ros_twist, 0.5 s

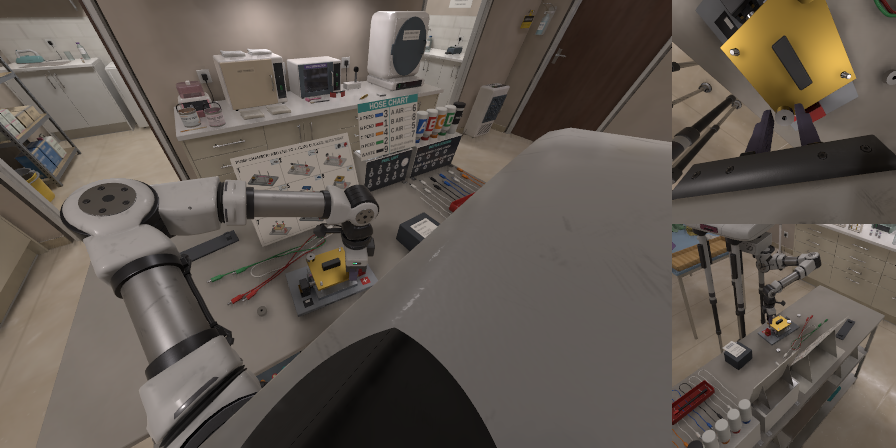R 453 -326 91, 0 0 -100, 74 -67 0, 30. Base. Camera 230 -56 598, 53 -49 -69, -68 -73 0

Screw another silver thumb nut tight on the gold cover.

twist: {linear: {x: -0.001, y: 0.001, z: 0.000}, angular: {x: 0.00, y: 0.00, z: -0.05}}
gripper: {position: 0.011}
cmd_vel: {linear: {x: 0.000, y: 0.000}, angular: {z: 0.000}}
